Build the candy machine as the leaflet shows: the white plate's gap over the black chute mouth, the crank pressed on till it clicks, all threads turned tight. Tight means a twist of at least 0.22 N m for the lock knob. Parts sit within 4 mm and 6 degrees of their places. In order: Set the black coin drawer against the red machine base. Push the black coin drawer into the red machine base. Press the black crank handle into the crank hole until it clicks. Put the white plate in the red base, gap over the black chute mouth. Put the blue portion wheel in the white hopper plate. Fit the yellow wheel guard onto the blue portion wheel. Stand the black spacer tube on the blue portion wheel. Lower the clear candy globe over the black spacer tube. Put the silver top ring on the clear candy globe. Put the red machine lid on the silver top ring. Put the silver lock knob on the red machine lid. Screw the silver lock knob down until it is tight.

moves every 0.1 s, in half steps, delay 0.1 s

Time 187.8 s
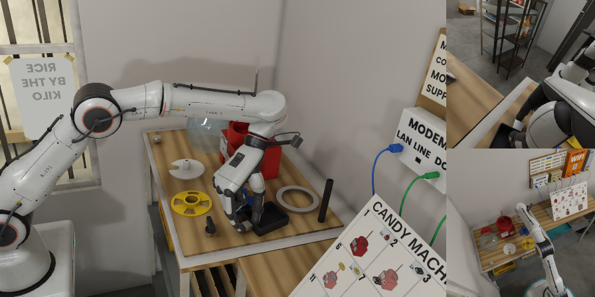C530 R520666441522596484416510446014t521541676i522589678m510564589r486561580l469559573e432593445

Ri500508500m499498511r500499507l500499506
Rt500499500m499500506r500499504l500499503
Rm499501506r500500503l500500502
Rm500500503
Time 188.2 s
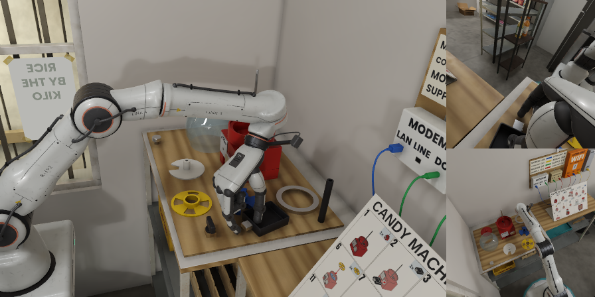C530 R520666441522596484416510446025t521534676i522599678m509562599r486559587l469557579e432593445

Rm500500503r500500503l501500502
Rm500500503r500500503l501500502
Rm500500503l501500502
Rm500500503r500500503l500500502
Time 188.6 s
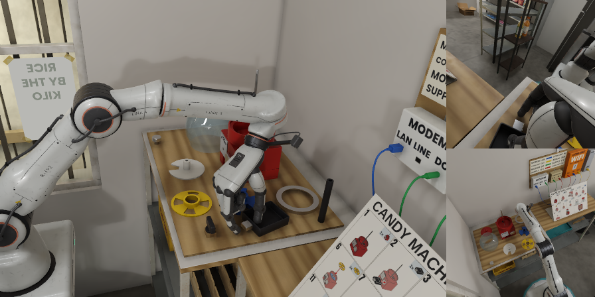C530 R520666441522596484416510446025t521534676i522599678m509562603r486558591l469556582e432593445

Rr500499502l500499502
R498488498
R500468498l501499501
R502450496502496500500
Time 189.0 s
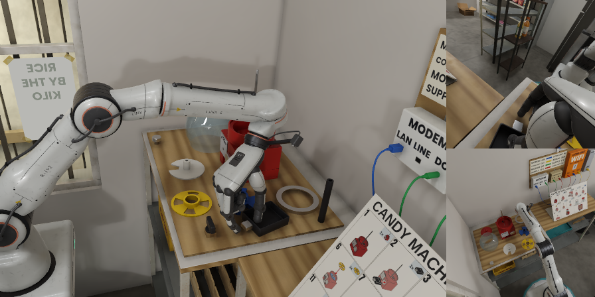C530 R520663441522596484416511446025t521534676i522599678m509562605r486557594l469555584e432593445

R508442492506488500500
R513444485508482498500
R517450481510474497500
R519454479512468497500
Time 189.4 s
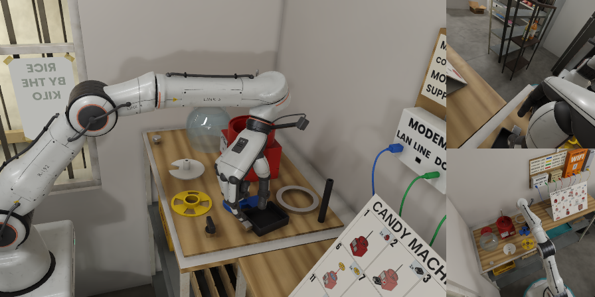C530 R524651439525597493424515436025t521534676i522599678m509562605r486557594l470555584e429590442

R519452477512466495500
R517450479510466495500
R515448481510464495500
R515448481510464495500
